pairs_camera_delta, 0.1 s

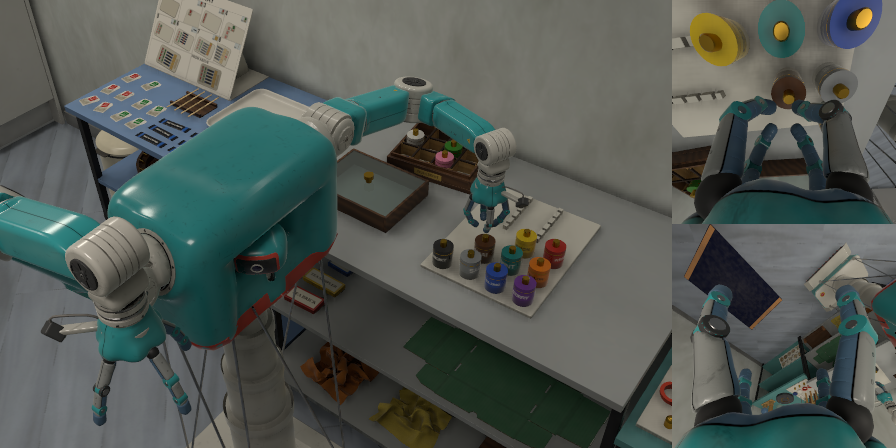R -246 198 1018, 3 76 65, 60 -53 59, 126, tips 0 -73 123, 72 0 123, 0 72 123, -72 0 123. L 346 -4 1838, 2 76 65, 1 65 -76, 27, tips 0 21 123, 20 0 123, 0 -20 123, -20 0 123. Base. Camera 2109, -3 -76 -65

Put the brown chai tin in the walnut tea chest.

R: position x=+0 y=+0 z=+0 index index_x=+0 index_y=+0 index_z=+0 ring ring_x=+0 ring_y=+0 ring_z=+0 | L: position x=+2 y=+8 z=-7 rotation rx=-0.2 ry=+0.0 rz=+0.0 grip=+1 thumb thumb_x=+0 thumb_y=+0 thumb_z=+0 index index_x=+0 index_y=+0 index_z=+0 middle middle_x=+0 middle_y=+0 middle_z=+0 ring ring_x=-1 ring_y=+0 ring_z=+0 | base forward=+0 left=+0 turn_left=+0.0
